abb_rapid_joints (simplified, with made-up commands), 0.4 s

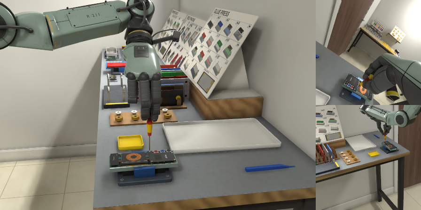R joints 4 28 70 -42 -112 101, 594 -175 143, -6 -9 -99, -45 -89 11, 1, tips 21 44 149, 31 66 150, 8 63 149, -14 51 72. Torso joints 824. Base. Camera 245 -788 425, 49 80 -35, 85 -52 0
MoveAbsJ [3.7,28.0,70.0,-42.4,-112.2,101.1], v10, fine, tool0;
g_MoveTo 1.2;
Set_thumb [21.2,44.2,148.8];
Set_index [31.4,66.3,150.4];
Set_middle [8.3,62.9,149.5];
Set_ring [-13.8,50.5,71.8];
Set_torso [824.2];
Set_base [0.0,0.0,0.0];

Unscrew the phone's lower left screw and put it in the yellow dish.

MoveAbsJ [3.7,28.1,69.0,-42.2,-111.5,101.8], v20, fine, tool0;
g_MoveTo 0.0;
Set_thumb [22.2,48.5,147.8];
Set_index [30.0,61.3,148.6];
Set_middle [7.6,62.4,149.7];
Set_ring [-13.7,50.5,71.9];
